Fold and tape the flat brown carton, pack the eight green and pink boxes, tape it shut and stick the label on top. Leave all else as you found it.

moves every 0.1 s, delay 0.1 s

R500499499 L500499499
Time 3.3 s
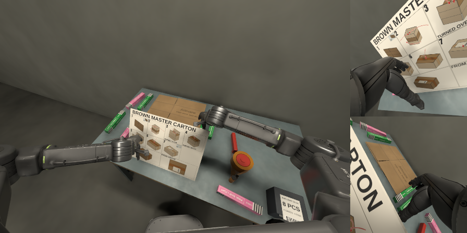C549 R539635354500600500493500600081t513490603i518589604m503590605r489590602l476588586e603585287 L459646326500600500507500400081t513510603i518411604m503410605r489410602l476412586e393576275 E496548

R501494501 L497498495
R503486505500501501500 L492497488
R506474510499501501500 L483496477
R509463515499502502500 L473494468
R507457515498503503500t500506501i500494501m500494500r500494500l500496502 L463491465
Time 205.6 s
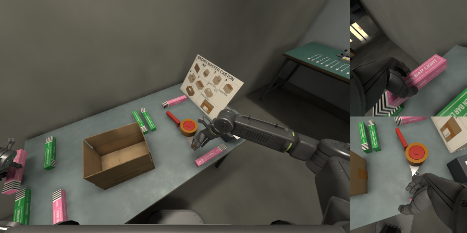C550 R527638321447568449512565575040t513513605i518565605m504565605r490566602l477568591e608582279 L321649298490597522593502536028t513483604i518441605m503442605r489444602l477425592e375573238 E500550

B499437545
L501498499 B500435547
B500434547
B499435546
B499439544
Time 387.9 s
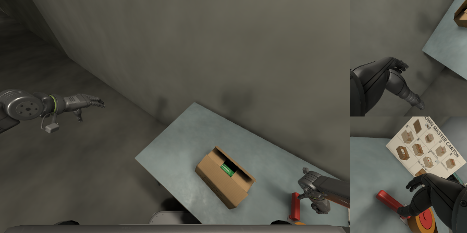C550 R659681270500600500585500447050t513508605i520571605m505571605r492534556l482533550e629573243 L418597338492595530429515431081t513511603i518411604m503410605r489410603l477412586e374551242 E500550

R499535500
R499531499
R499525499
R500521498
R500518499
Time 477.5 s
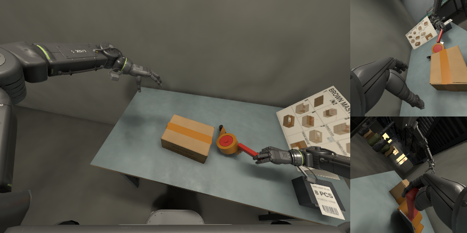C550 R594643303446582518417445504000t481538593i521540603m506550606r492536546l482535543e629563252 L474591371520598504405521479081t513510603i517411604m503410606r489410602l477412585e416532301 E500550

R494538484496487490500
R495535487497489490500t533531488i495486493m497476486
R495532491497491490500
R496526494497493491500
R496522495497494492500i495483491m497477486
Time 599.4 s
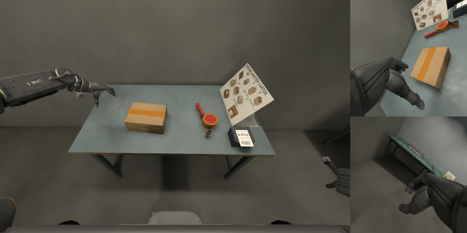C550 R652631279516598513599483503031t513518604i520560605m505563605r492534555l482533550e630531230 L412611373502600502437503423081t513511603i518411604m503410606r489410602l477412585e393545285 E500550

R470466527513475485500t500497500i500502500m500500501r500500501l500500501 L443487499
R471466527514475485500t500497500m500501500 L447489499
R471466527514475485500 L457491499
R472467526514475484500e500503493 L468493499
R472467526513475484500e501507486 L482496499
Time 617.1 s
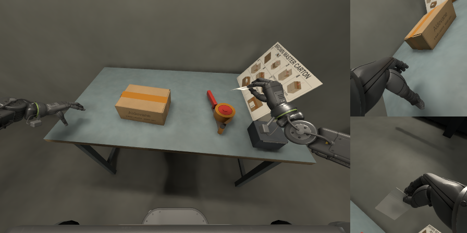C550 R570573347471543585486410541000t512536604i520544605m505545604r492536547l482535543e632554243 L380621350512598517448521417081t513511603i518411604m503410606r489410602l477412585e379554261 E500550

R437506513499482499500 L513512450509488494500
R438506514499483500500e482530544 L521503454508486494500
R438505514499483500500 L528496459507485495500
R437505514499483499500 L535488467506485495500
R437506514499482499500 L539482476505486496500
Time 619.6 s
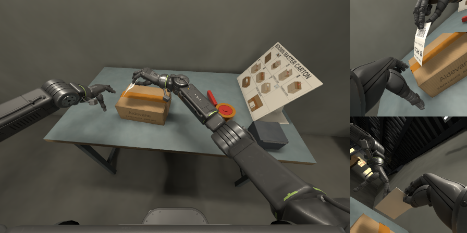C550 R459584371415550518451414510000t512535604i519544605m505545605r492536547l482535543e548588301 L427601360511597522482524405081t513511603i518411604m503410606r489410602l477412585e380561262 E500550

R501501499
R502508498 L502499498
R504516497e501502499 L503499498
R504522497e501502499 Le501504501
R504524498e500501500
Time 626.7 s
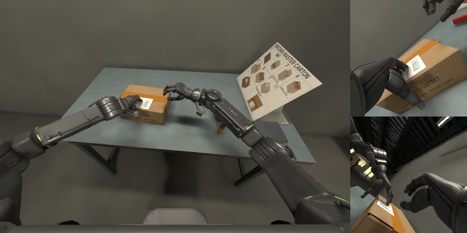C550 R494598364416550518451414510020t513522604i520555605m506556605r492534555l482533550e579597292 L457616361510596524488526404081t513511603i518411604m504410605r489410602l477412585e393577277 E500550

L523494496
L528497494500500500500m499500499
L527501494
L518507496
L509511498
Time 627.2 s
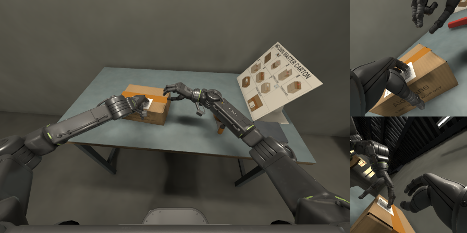C550 R494598363416550518451414510020t513522604i520555605m506556605r492534555l482533550e579597291 L467615359510597523488524404081t513511603i518411604m504411606r489410602l477412585e397579281 E500550

L502509499
hold
L500506500
L500504500
L499498500m500504502
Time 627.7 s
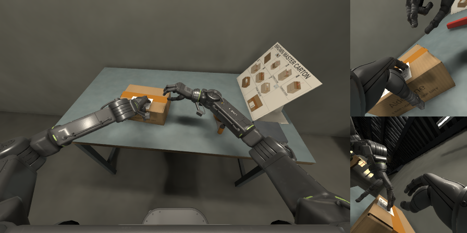C550 R494598364416550518451414510020t513522604i520555605m506556605r492534555l482533550e579597292 L468617359510596525488526404081t513511603i518411604m503408604r489410602l477412585e398581282 E500550

L495492500
L484491499m500504502
L471493497e481485487
L463496495m500499500
L459498495m500499499
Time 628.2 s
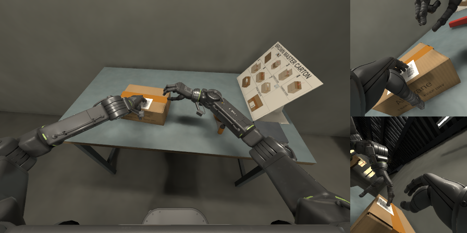C550 R494597363416550518451414510020t513522604i520555605m506556605r492534555l482533550e579597291 L461614358510597523488525404081t513511603i518411604m504412606r489410602l477412585e395578279 E500550

L461500496m500499499
L466502496
L478507497
L489511498
L497510499
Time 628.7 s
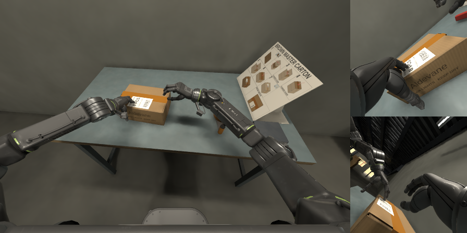C550 R494597363416550518451414510020t513522604i520555605m506556605r492534555l482533550e579597291 L447616357510597523488525404081t513511603i518411604m504410605r489410602l477412585e387573270 E500550

hold
hold
Lm498503502
L500499500
L500493502m498504502
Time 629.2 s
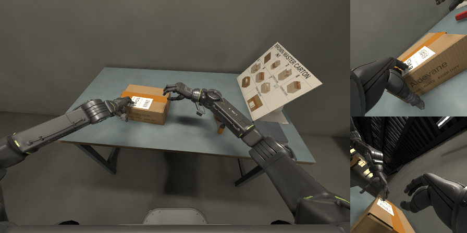C550 R494597364415550518451414510020t513522604i520555605m506556605r492534555l482533550e579597292 L447616357510596525487526404081t513511603i518411604m504408604r489410602l477412585e386574270 E500550

L502492511
L504493520
L505497523m500500499
L505502521m501499499
L503507514
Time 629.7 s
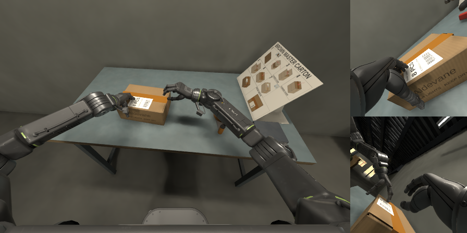C550 R494597363416550518451414510020t513522604i520555605m506556605r492534555l482533550e579597291 L447615364510597523488524404081t513511603i518411604m503412605r489410602l477412585e389574273 E500550

L502510506
L501508501
hold
hold
R500500500t500497500i500504500m500504500 L500504500m500502502
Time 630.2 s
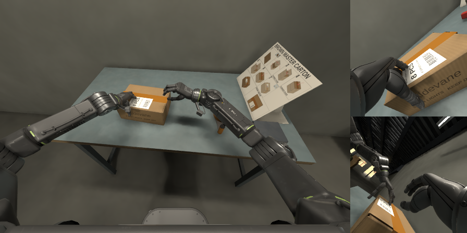C550 R494597364416550518451414510020t513522604i520555605m506556605r492534555l482533550e579597292 L448616367510596525488526404081t513511603i518411604m504409604r489410602l477412585e391576277 E500550

R502496495t500491500i500510500m500509500 L500496500m500503502
R505491488t500486500i500515500m500514500 L498487499e497489502
R509484479t500483500i500517500m500516500 L491478496m499504502
R512478471t500482500i500517500m500517500 L482471492m500501500
R513475467t500482499i500517500m500518500 L468470488
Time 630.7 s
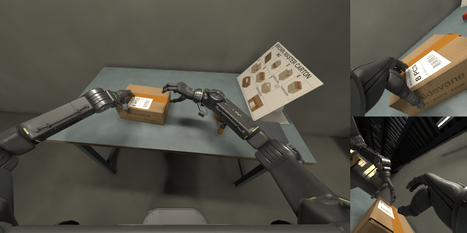C550 R496594358416551518451414511054t513506605i520573605m506573605r492534555l482533550e583597289 L446612366510597523488525404081t513511603i518411604m503411606r489410602l477412585e390573275 E500550

R513476467t500486498i500512499m500514500 L457471486m500499499
R510481473i500507499 L450473484
R508486480 L448473484
R505491488 L449474484
L453475485
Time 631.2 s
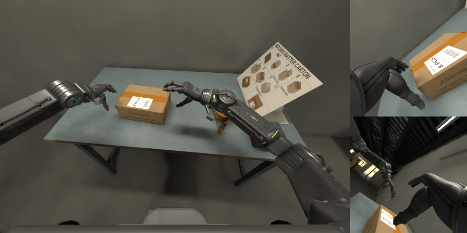C550 R501586347416551518450414511081t513490603i520588605m506589605r492534555l482533550e596594283 L426600360510597523488525404081t513511603i518411604m503411605r489410602l477412585e381563264 E500550

L462480488
L473485491
L485491495
L494496497
hold
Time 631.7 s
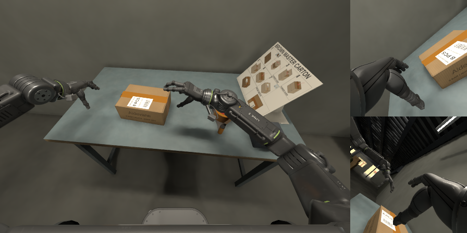C550 R501585347416550518451414510081t513490603i520589604m506589605r492534555l482533550e597594283 L413593356510597523488524404081t513511603i518411604m503411605r489410602l477412585e377557254 E500550

hold
L501499499
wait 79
R500497499 L501497499
R500493499e497497500 L501493499e500493502
R501487499e497490499 L501486499e500486502
R501480499e497482499 L501480499e500479501
R501475498e498476500 L501474498e500476501
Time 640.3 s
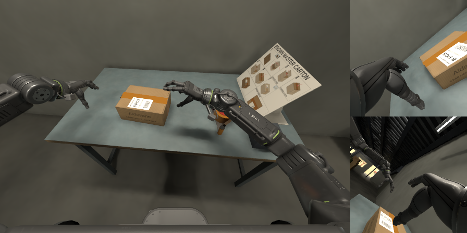C550 R501585347416550518451414510081t513490603i520589604m506589605r492534555l482533550e597595283 L413593356510597523488524404081t513511603i518411604m503411605r489410602l477412585e377557254 E500550

R501469499e500472502 L501469499e500473502
R501469499e500472502 L500469499e500474502
R501470499e500472502 L500469499e500475502
R501472499e499473501 L501472499e500475501
R501472499e499473501 L501472499e500474502
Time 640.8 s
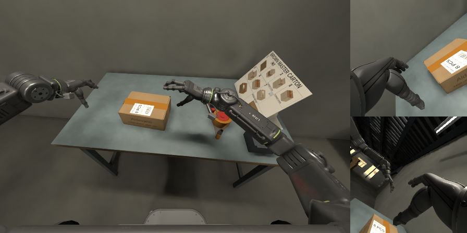C550 R501583347416550518451414510081t513490603i520589604m506589605r492534555l482533550e597595283 L412591356510597523488524404081t513511603i518411604m503411605r489410602l477412585e377557254 E500550

R501473499e499474501 L501472499e500474502
R501474499e499475501 L501474499e500475502
R501474499e499475501 L501474499e500476501
R501475499e499476500 L501475498e500476501
R501475498e499476500 L501475498e500476501
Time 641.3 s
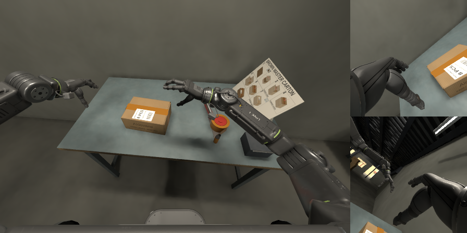C550 R501583347416550518451414510081t513490603i520589604m506589605r492534555l482533550e597595283 L413591356510597523488524404081t513511603i518411604m503411605r489410602l477412585e377557254 E500550

R501475498e499476501 L501474499e501476502
R501476499e499476501 L501475499e501477502
R501476499e498476501 L501476499e501477502
R501475499e498476500 L501476499e501476502
R500474499e499475501 L501474499e501475502
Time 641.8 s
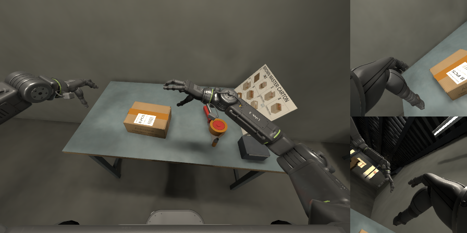C550 R501583347416550518451414510081t513490603i520589604m506589605r492534555l482533550e597595283 L413591356510597523488524404081t513511603i518411604m503411605r489410602l477412585e377557254 E500550

R500475498e499476501 L501474499e500476502
R501476499e499476501 L501475498e500477502
R501477499e498477500 L501477498e501477501
R501481499e497479499 L501481499e501477502
R501486498e497485499 L501486499e501483502
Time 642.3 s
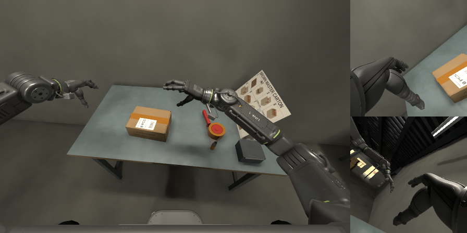C550 R501584347416550518451414510081t513490603i520589604m506589605r492534555l482533550e597595283 L413592356510597523488524404081t513511603i518411604m503411605r489410602l477412585e377557253 E500550

Re498492499
hold
hold
hold
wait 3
R501499499 B504500500
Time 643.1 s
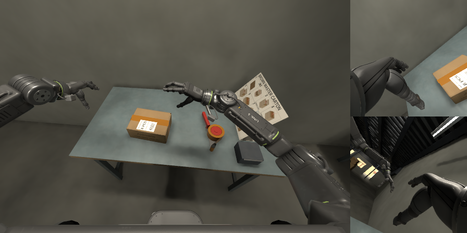C550 R501585347416550518451414510081t513490603i520589604m506589605r492534555l482533550e596595282 L413593356510597523488524404081t513511603i518411604m503411605r489410602l477412585e377556253 E500550

B513499500
B524497500
B534496500
B542496500
B547496500
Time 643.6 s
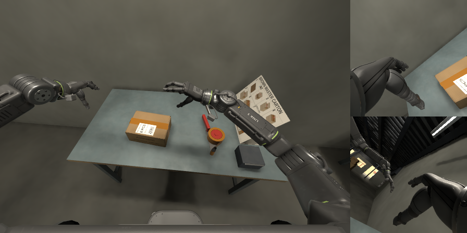C550 R501585347416550518451414510081t513490603i520589604m506589605r492534555l482533550e596595285 L413593357510597524488525404081t513511603i518411604m503411605r489410602l477412585e377557256 E500550

B550495499
B550495499
B548495500
B543495500
B536496500
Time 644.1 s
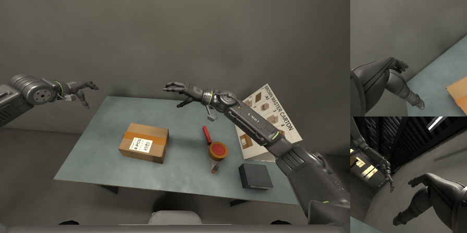C550 R501585346416550518451414511081t513490603i520589604m506589605r492534555l482533550e596595282 L413593356510597523488524404081t513511603i518411604m503411605r489410602l477412585e377556253 E500550

B528498500
B518499500
hold
hold
hold
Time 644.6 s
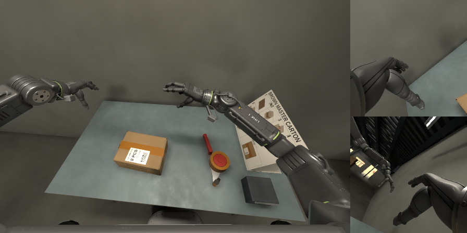C550 R501585345416550518451414511081t513490603i520589604m506589605r492534555l482533550e597595280 L413593355510597523488524404081t513511603i518411604m503411605r489410602l477412585e376556251 E500550

hold
hold
hold
hold
hold
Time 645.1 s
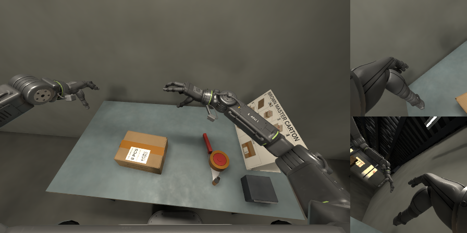C550 R501585347416550518451414511081t513490603i520589604m506589605r492534555l482533550e596595282 L413593356510597523488524404081t513511603i518411604m503411605r489410602l477412585e377557254 E500550

hold
hold
hold
hold
hold
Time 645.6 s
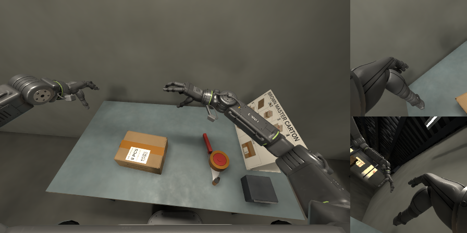C550 R501585347416550518451414510081t513490603i520589604m506589605r492534555l482533550e596595283 L413593356510597523488524404081t513511603i518411604m503411605r489410602l477412585e377557254 E500550

hold
hold
hold
hold
hold
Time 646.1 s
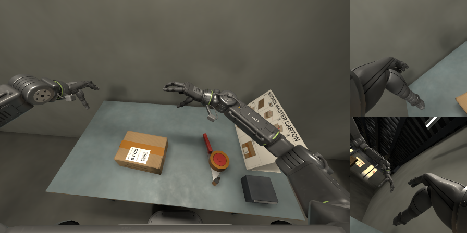C550 R501585347416550518451414510081t513490603i520589604m506589605r492534555l482533550e596595282 L413593356510597523488524404081t513511603i518411604m503411605r489410602l477412585e377556253 E500550

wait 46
Rm499501500r500499505l500500502
Ri499501500r499502524l502497512
Ri498501499m498500500r497525543l499510534
Ri498500500r498548540l495539538
Rr499547522l493556521
Rr500533503l493543501
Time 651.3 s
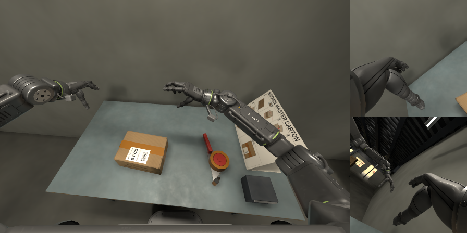C550 R501585347416550518451414510081t513490603i518589604m504590605r489556599l481543585e596595282 L413593356510597523488524404081t513511603i518411604m503411605r489410602l477412585e377556253 E500550

Rr500516498l499518495
Rl501505498
hold
Rl500502499
Rl500502499
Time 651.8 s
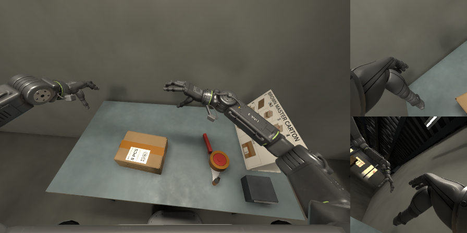C550 R501585347416550518451414510081t513490603i518589604m504590605r489590602l477586587e596595282 L413593356510597523488524404081t513511603i518411604m503411605r489410602l477412585e377556253 E500550

hold
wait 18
R506503498499503499500t500509502i500497501m500497500r500497500l500498501 L503503495501502501500
R513506497497507499500t500514502i500492501m500491500r500492500l500494503 L505507492502505502500
R522511496495513498500t500516501i500488501m500488500r500488500l500492504 L507512488503507504500
R529514495493518497500t500512500i500488500m500488500r500488500 L509514486504509504500
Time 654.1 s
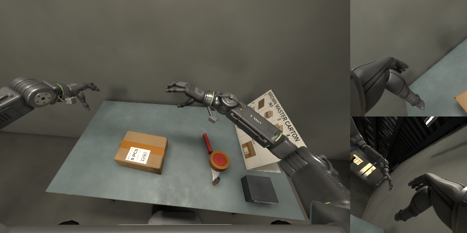C550 R503587346417552521450414515071t513500605i517582606m504583605r489584602l476584588e598595281 L414595354510597524484525405081t513511603i518411604m503411605r489410602l477412585e377556252 E500550

R538517495491522496500t500511500i500490500m500488500r500488500l500494503 L511517482505511505500
R544518496489525495500t500506500i500490500m500488500r500488500l500491502 L512521480506513506500
R549517496487527495500t500509499i500498500m500499500r500495500l500492502 L513524479507515507500
R551515497486528495500t501520496i500493499m500498499r500497500l500493500 L513525478507516507500
R554513498485528496500t500499500i500497500m500497500r500498500 L513527477506516507500
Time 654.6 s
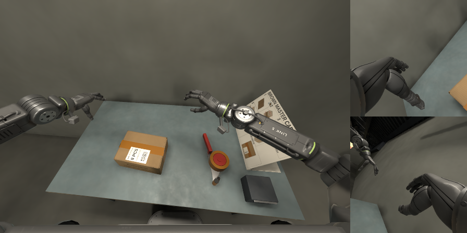C550 R521595346432562539456423545041t513515604i517569606m504570605r489568602l476572592e615585270 L418604347506595531464531412081t513511603i518411604m503411605r489410602l477412585e375556248 E500550

R556513500484529497500t501506499i500493499m500494500l500497500 L513527477506516507500
R557512501484529498500t500490501i501500500m500498500 L513527476507516507500
R557511501483528498500i500501500 L514527476507516507500
R557509501483527499500 L514527476507516507500
R557508502483527500500 L514527476507516507500
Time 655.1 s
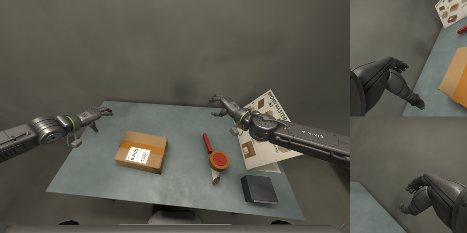C550 R546600347453575548480439577038t513515604i518565605m504566605r489566602l476568592e626564263 L423616338504592540441534427081t513511603i518411604m503411605r489410602l477412585e375555244 E500550

R557507503483527501500 L514527476507516507500
R557506504482527503500 L514528476507516507500
R557505505482527504500 L514528476507516507500
R557504505483527506500 L514528476507516508500
R557504505484527507500 L514527476506516508500
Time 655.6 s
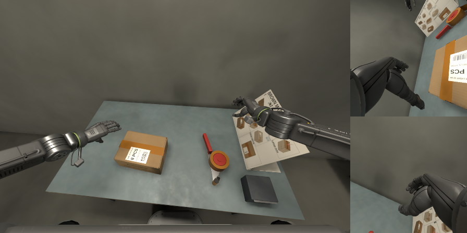C550 R572604348469585542518462591040t513513604i517565605m504566605r489566602l476568592e630557255 L429628329505587549421534448081t513511603i518411604m503411605r489410602l477412585e374557243 E500550

R558504506485527508500 L514527476506516507500
R558504506485527509500 L514527476507516507500
R558504506486527511500 L514528475507516507500
R557504507487527512500e501494503 L514528475507516507500
R556505507489527513500 L513528476507516508500
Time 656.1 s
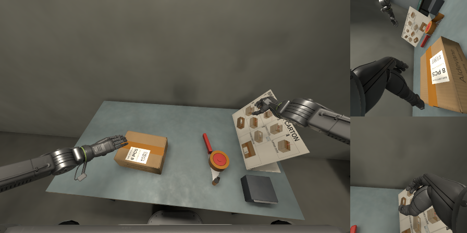C550 R598606351471590533558489581040t513513604i517565605m504566605r489566602l476568592e631555251 L435640319508582556408528473081t513511603i518411604m503411605r489410602l477412585e375562243 E500550

R556504507490527514500 L513528476507516508500
R556505506491527514500 L513527477507516508500
R556505506493527515500 L512527476506516507500
R555506506494527516500 L512527476506516507500
R554507506496528516500 L512527477507516507500
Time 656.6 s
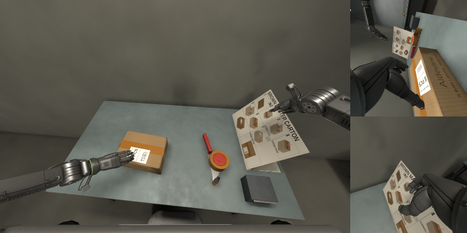C550 R622609354464587533585515551040t513513604i517565605m504566605r489566602l476568592e630554253 L440652309514577562402518499081t513511603i518411604m503411605r489410602l477412585e376568245 E500550

R553507507497528516500 L512527478507516507500
R552508506499528516500 L512526478506516507500
R550508506500527515500 L511524479506515507500
R545508505501525514500 L509521481505512506500
R540508504502522512500 L507517484504510505500
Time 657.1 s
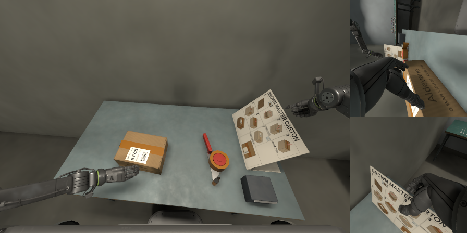C550 R645612358459579546591540513040t513513604i517565605m504566605r489566602l476568592e628556260 L446664300521573566403506524081t513511603i518411604m503411605r489410602l477412585e378574247 E500550

R531506504503518509500 L506514487503509504500
R522505503503514506500e494502514 L505512490503507503500
R512502501 L503507493
R505500500501504501500 L501503496501502501500
hold
